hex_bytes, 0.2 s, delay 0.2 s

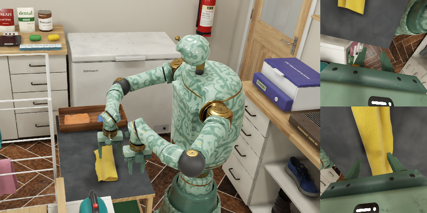R -146 1079 1380, -1 100 0, -97 -1 -24, 74. L -14 1009 1198, 1 100 1, 96 -1 28, 40. Base. Camera 1132, 4 50 87, 100 -8 0

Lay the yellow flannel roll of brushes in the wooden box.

7FD800867800800800533800800800800800800A2C800800800
